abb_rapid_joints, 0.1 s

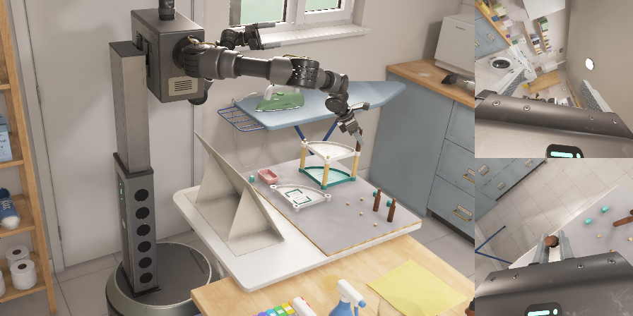R joints 96 51 -119 84 -46 -21 -38, 664 -494 1091, 52 -21 -82, -37 -93 0, 18. L joints 27 -5 -25 133 -22 -54 -93, 520 -28 1398, 76 -62 20, -46 -29 84, 110. Torso joints 925. Base. Camera -622 -1909 2010, 41 77 -48, 89 -44 4
T_ROB_R: MoveAbsJ [96.4,51.4,-119.2,83.9,-45.8,-21.5,-38.1], vmax, fine, tool0;
T_ROB_R: g_MoveTo 18.4;
T_ROB_L: MoveAbsJ [26.9,-5.4,-24.7,132.8,-22.5,-53.6,-93.1], vmax, fine, tool0;
T_ROB_L: g_MoveTo 110.0;
Set_torso [924.8];
Set_base [0.0,0.0,0.0];

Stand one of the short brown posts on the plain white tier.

T_ROB_R: MoveAbsJ [96.4,51.4,-119.2,83.6,-45.8,-21.1,-38.2], vmax, fine, tool0;
T_ROB_R: g_MoveTo 0.0;
T_ROB_L: MoveAbsJ [27.0,-5.4,-24.7,132.7,-22.5,-53.7,-93.0], vmax, fine, tool0;
